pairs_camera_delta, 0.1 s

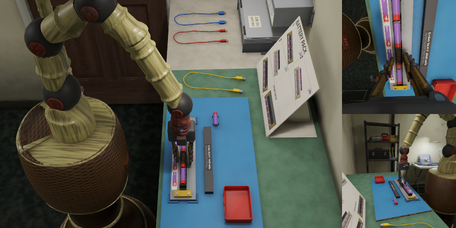R 45 157 1563, 6 67 74, 100 -2 -7, 31. Camera 1320, -6 -67 -74

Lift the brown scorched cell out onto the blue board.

position x=+0 y=+2 z=+3 rotation rx=+0.0 ry=+0.1 rz=-0.1 grip=-31
